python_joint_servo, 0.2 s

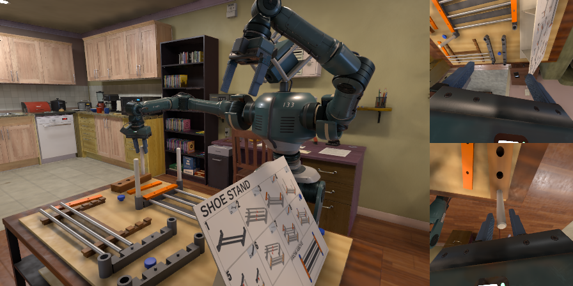R joints 124 74 -129 80 -85 96 -24, 402 -549 161, -19 -9 -98, 44 -90 0, 32. L joints 118 19 -77 61 -81 102 -154, 557 99 445, 29 -18 -94, 35 93 -7, 110. Torso joints 385. Base. Camera 1092 443 436, -77 -60 -20, -62 79 0
right.servo_j([2.161, 1.288, -2.256, 1.390, -1.480, 1.683, -0.417])
right.gripper.move(0.032)
left.servo_j([2.051, 0.338, -1.346, 1.057, -1.421, 1.779, -2.685])
left.gripper.move(0.110)
torso.move(0.385)
base.move(0.000, 0.000, 0.000)

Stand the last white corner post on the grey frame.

right.servo_j([2.157, 1.291, -2.256, 1.396, -1.482, 1.678, -0.414])
